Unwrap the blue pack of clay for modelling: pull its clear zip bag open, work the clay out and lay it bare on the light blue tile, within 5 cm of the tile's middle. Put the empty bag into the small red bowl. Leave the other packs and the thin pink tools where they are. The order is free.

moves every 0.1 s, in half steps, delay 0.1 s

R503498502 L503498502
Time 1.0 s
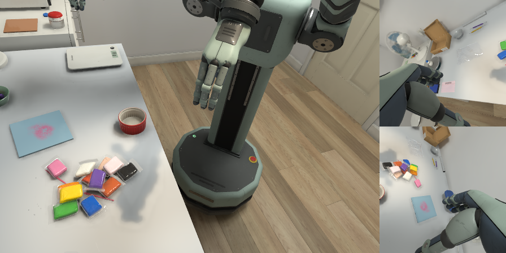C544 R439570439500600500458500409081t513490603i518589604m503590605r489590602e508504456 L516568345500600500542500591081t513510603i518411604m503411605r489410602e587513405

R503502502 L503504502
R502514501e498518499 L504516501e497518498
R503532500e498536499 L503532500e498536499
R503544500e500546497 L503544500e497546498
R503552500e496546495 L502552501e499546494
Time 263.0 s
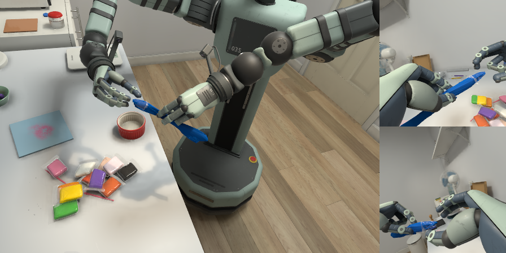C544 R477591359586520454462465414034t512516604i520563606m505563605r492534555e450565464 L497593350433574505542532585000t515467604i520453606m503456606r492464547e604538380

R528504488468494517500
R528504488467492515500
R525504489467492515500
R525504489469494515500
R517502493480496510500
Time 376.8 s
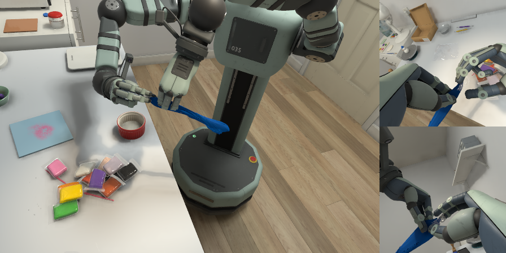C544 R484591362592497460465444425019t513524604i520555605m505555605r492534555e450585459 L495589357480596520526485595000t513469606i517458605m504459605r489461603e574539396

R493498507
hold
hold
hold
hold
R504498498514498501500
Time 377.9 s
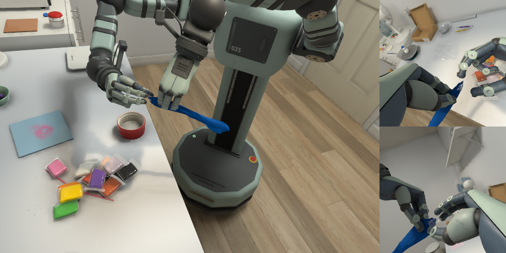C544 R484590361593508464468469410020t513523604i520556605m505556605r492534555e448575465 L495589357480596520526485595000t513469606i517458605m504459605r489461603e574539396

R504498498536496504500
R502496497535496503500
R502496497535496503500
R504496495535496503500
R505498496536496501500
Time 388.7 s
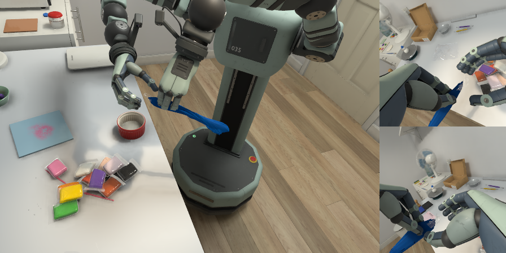C544 R484589362582528450446507416037t513517605i518567606m503566606r490565602e450559475 L495589357480596520526485595000t513469606i517458605m504459605r489461603e574539396

Rt500503500i500494500m500494500r500495500
R502498501t500503500i500494500m500494500r500495500
Rt500502499i500497499m500498499
Rt500500499r500499500
Rt500501500i500498500m500499500r500499500
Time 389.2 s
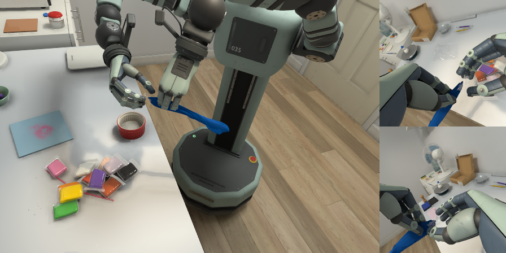C544 R484589361585527454450508414020t513523604i518557605m503556605r490556602e450559474 L495589357480596520526485595000t513469606i517458605m504459605r489461603e574539396

Rt501506499i500496500m500498500
Rt501511497i500493499m500496499
Rt500499500i500499500m500499500
Rm500501500
hold
hold
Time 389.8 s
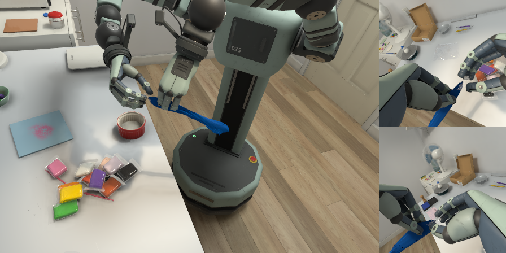C544 R484589361584527454450508414016t513526604i518554605m503554605r490555602e450559474 L495589357480596521526485595000t513469606i517458605m504459605r489461603e574539396

R504498498
R505496494
hold
hold
hold
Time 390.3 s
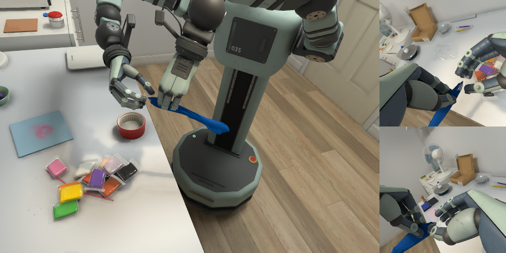C544 R484589360584527454450508414018t513524604i518554605m503555605r490555602e450559473 L495589357480596521526485595000t513469606i517458605m504459605r489461603e574539396

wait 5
Rt500503500i500497500m500497500r500496500
Rt500505500i500495500m500496500r500495500
Ri500495500m500495500r500494500
Rt500504500i500495500m500495500r500494500
Rt500504500i500495500m500495500r500494500
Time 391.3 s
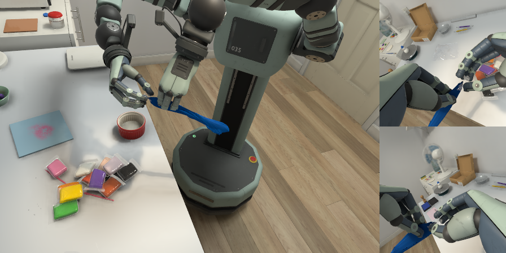C544 R484589360584527454450508414008t513529604i518549605m503550605r490549602e450559473 L495589357480596521526485595000t513469606i517458605m504459605r489461603e574539396

Rt500504500i500495500m500495500r500494500
Rt500504500i500494500m500495500r500494500
Rt500504500i500494499m500495500r500494500
Rt500504500i500494498m500495500r500495499
Rt500505500i500494498m500495500
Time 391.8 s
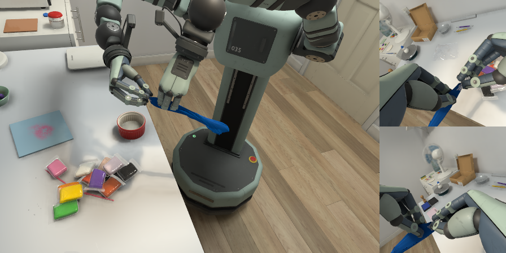C544 R484589360584527454450508414000t512532605i518543606m503542605r490539602e450559473 L495589357480596521526485595000t513469606i517458605m504459605r489461603e574539396

Rt500506500m500495500
Ri499498499m500499499
Rt501512496i499494498m501496498
Rt502518493i498490496m501494497
Rt503523491i498486494m501491496
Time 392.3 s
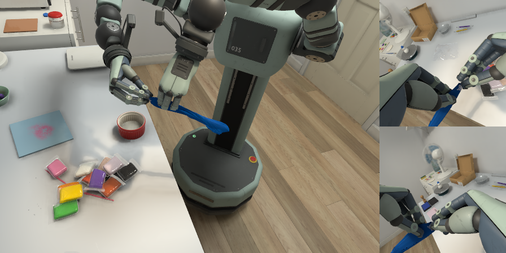C544 R484589360584527454450508414000t512533606i518542606m503540606r490538602e450559473 L495589357480596521526485595000t513469606i517458605m504459605r489461603e574539396

hold
hold
hold
Ri496488495
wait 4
R504498505498512503500m502493497 L505500504502488497500t502474489i499515494
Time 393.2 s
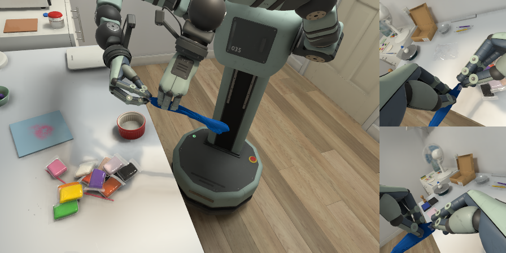C544 R484589360584527453449508414000t511536605i519542606m502540606r490538602e450559473 L495589357480596521525485596000t513469606i517458605m504459605r489461603e574539396

R504496508495524506500t503518493i497488495m502494497 L505498506506476495500t502477490i499513494m500505497
R505496511494530505500i497489496 L503496510505480496500t501479492i499512495m500504498
R505496511494528505500t503517494 Lt501480493i499511496
R506498505496518505500t503517494 Lt501480493
Li498510496
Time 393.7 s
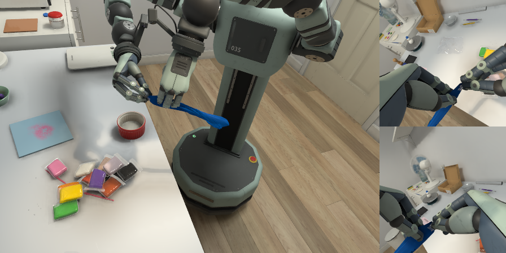C544 R484588362571528436433502426000t511535605i516543606m502540606r490538602e450558477 L495589358480596521514481597000t514470606i518458605m504459605r489461603e569540400

Rt502516494i501489496 Lt500481493
hold
R500498503 L503500502t500482494i499510496
hold
hold
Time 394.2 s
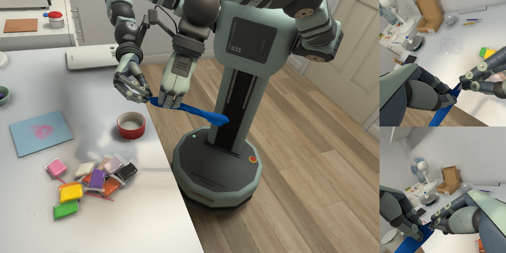C544 R484588361571529436432502426000t512535605i519542605m502540606r490538602e450558477 L495589358480596521514481597000t513470606i516458605m504459605r489461602e569540400

Rm501495497 Lm500503498
Lt501477491i500513495m500505498
Lt502472488i499515493m500506497
Li500516493
Rt502515495 Lt502472488
hold
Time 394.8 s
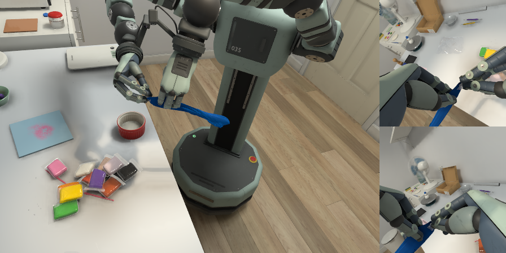C544 R484588361571529436432502426000t512535605i520542605m502540606r490538602e450558477 L495589358481596521514481597000t514470606i517459605m503460605r489461602e569540400

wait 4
L506498502
hold
hold
hold
R512500497495508504500 L510502497497496500500
R520504490489516505500 L516504492494490501500e510492497
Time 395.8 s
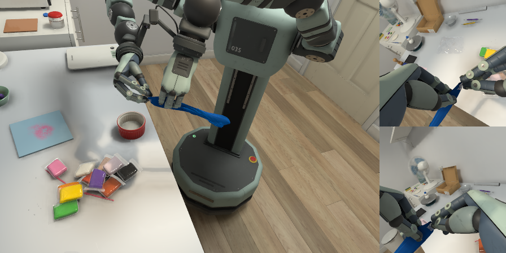C544 R484588361569528434431500428000t512535605i520542605m502540606r490538602e450558476 L496589358480596520513482598000t514470606i517459605m503460605r489461602e570540400

R524506488488518506500 L521504488493488503500e510488497
R524504488488516506500 L521504488493488503500e509494494
R523504489488516506500 L518506488494488501500e505500496
R521506488488518506500 L517506490496488502500
R521506488486518505500 L517506490496486502500
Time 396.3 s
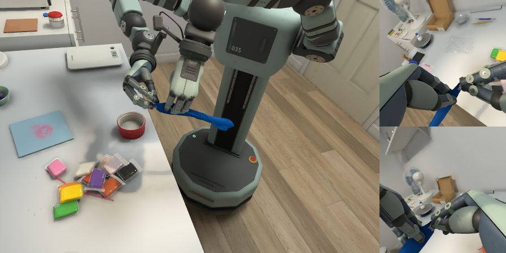C544 R489590357558525422422490439000t512535605i520542605m502540606r490538602e452558467 L499591354477596514503487599000t514470606i517459605m503460605r489461602e573538398

R522506486486516505500 L520504490495486504500
R521506488486516505500 L518504488493488503500
R521506488486516505500 L518504488494488501500
R521506488488518503500 L518506488496488502500
R522506486488518503500 L518506488495488504500
